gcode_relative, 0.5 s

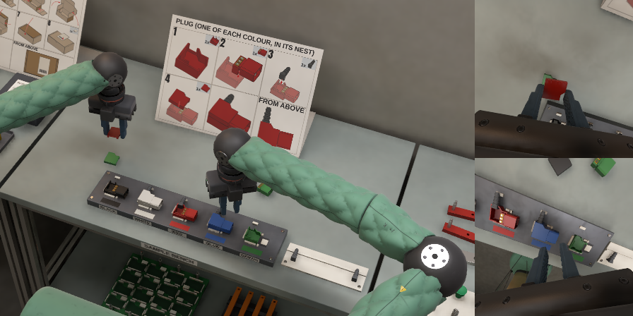R 692 -23 106, 0 0 -100, 57 -82 0, 21. L 825 349 94, 0 0 -100, 13 -99 0, 35. Base. Camera -426 -402 1532, 65 21 -73, 36 -93 5

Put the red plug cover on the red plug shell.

T1 G91 G1 X-0.3 Y-126.9 Z-10.8 A0.0 B-0.1 C-23.7 S20.9
T2 G91 G1 X-60.6 Y-116.1 Z11.2 A0.0 B-0.3 C36.3 S23.0
